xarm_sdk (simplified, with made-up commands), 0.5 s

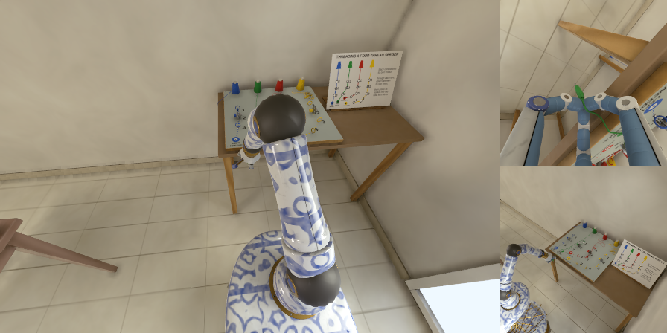R 607 82 743, 47 2 -88, 88 9 47, 0, tips 0 -8 132, 6 3 134, -6 3 134. Base. Head -6 51. Camera 15 143 1430, 62 -7 -78, -11 -99 0
arm.set_servo_cartesian([607.5, 82.0, 742.7, 152.0, 1.4, 94.9])
arm.set_gripper_position(0)
arm.move_thumb(0.0, -7.9, 132.3)
arm.move_index(6.4, 3.2, 134.0)
arm.move_middle(-5.9, 3.4, 133.8)
base.move(0.0, 0.0, 0.0)
head.move(-6.5, 51.4)

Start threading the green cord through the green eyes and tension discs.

arm.set_servo_cartesian([607.5, 82.0, 742.8, 152.0, 1.4, 94.9])
arm.set_gripper_position(163)
arm.move_thumb(0.0, -22.6, 132.9)
arm.move_index(19.8, 11.5, 132.7)
arm.move_middle(-19.7, 11.5, 132.4)
base.move(-0.1, 0.0, 0.0)
head.move(-6.4, 51.4)
